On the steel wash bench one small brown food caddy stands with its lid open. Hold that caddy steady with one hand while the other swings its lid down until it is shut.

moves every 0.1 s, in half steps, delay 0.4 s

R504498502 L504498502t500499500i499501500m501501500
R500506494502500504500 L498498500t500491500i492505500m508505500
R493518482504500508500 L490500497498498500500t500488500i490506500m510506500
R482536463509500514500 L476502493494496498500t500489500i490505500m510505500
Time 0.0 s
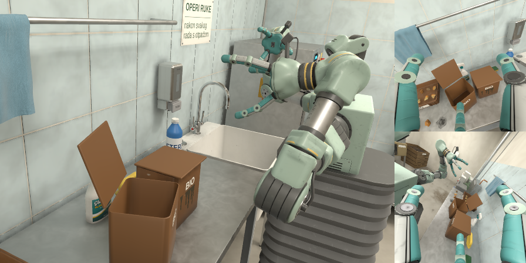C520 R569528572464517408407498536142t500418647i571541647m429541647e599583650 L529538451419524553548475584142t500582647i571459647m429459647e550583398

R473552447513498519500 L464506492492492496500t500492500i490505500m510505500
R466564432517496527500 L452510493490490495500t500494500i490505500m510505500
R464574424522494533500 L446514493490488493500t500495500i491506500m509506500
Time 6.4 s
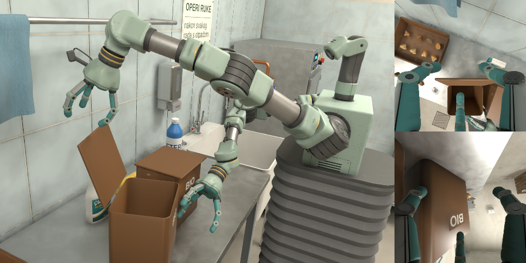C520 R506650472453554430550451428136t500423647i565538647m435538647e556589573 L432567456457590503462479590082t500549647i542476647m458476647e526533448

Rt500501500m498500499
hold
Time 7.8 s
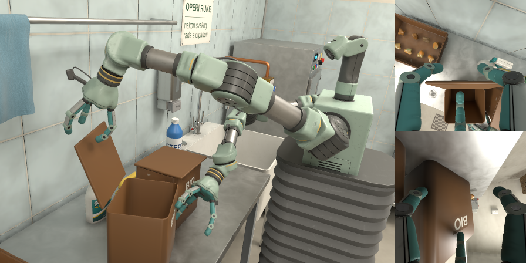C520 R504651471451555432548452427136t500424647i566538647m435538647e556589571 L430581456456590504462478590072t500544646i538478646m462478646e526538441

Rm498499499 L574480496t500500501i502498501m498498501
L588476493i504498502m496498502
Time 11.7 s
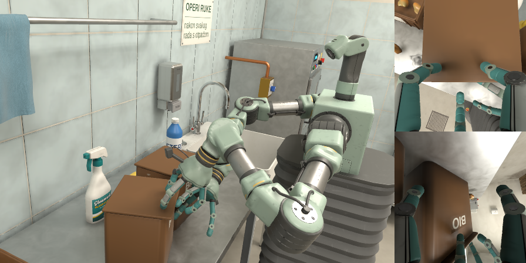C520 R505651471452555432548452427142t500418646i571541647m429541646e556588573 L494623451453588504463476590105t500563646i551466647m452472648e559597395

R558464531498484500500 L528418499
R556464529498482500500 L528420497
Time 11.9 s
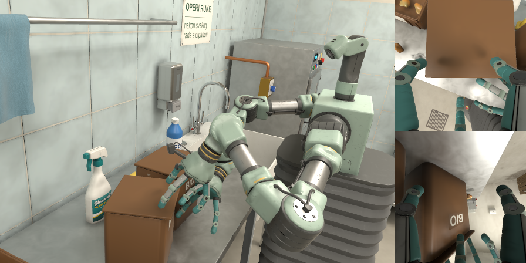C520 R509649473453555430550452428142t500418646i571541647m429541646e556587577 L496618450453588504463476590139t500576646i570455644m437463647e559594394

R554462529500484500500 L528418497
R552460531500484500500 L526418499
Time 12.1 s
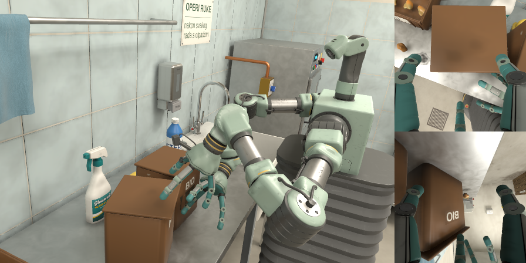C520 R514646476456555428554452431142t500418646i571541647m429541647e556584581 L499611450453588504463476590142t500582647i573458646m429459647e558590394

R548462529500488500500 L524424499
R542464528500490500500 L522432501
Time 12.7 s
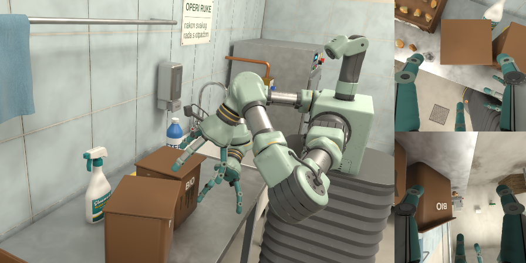C520 R527638483466554423562452438142t500418646i571541647m429541647e558576591 L505593450453588504463476590142t500582646i571459646m429459647e557578394

R504496502
hold
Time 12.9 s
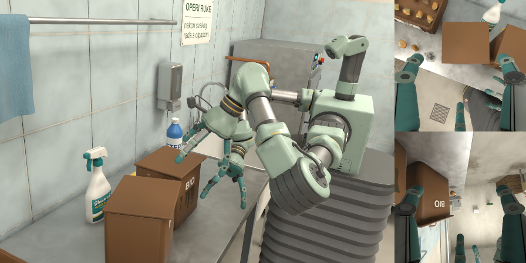C520 R530635485468554422564452440142t500418646i571541647m429541647e559573594 L506587450453588504463476590142t500582646i571459646m429459647e557574394

hold
hold
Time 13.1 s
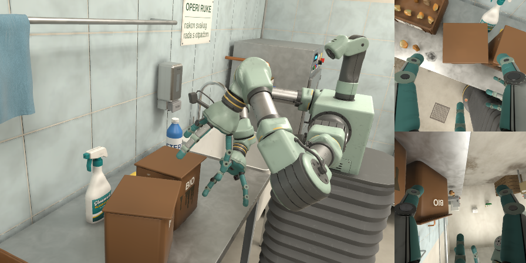C520 R531634486468554422564452440142t500418646i571541647m429541647e559572595 L507585450453588504463476590142t500582646i571459646m429459647e557572394

hold
L500496500
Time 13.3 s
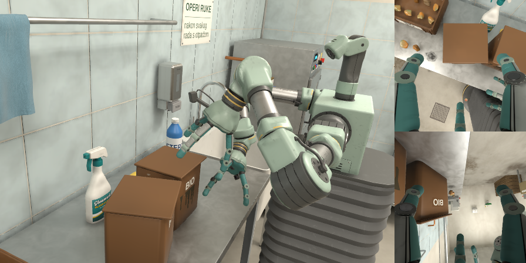C520 R531634486468554422564452440142t500418646i571541647m429541647e559572595 L507585450453588504463476590142t500582646i571459646m429459647e557572394

hold
hold
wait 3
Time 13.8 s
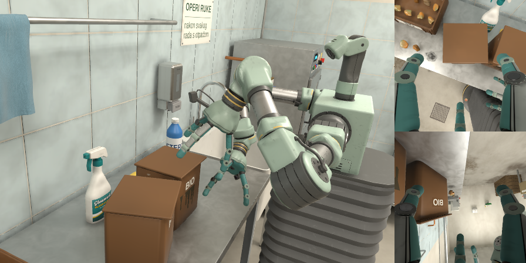C520 R531634486468554422564452440142t500418646i571541647m429541647e559572595 L506585449453588504463476590142t500582646i571459646m429459647e557572394

hold
hold
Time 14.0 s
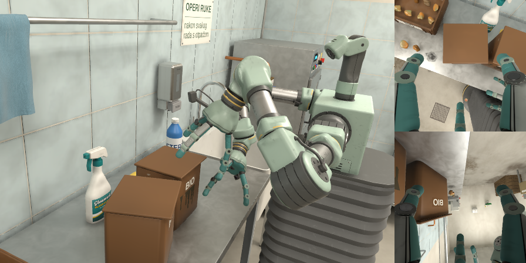C520 R531634486468554422564452440142t500418646i571541647m429541647e559572595 L506585449453588504463476590142t500582646i571459646m429459647e557572394

hold
hold
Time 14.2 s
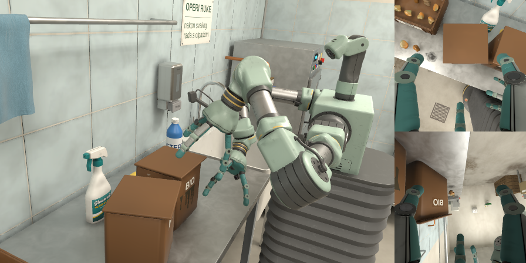C520 R531634486468554422564452440142t500418646i571541647m429541647e559572595 L506585449453588504463476590142t500582646i571459646m429459647e557572394

hold
hold
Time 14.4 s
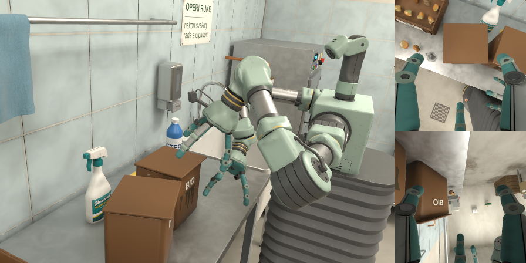C520 R531634486468554422564452440142t500418646i571541647m429541647e559572595 L506585449453588504463476590142t500582646i571459646m429459647e557572394

hold
hold
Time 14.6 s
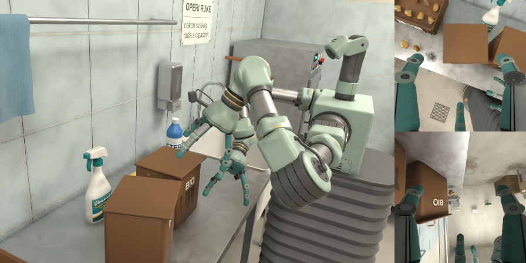C520 R531634486468554422564452440142t500418646i571541647m429541647e559572595 L506585449453588504463476590142t500582646i571459646m429459647e557572394

done
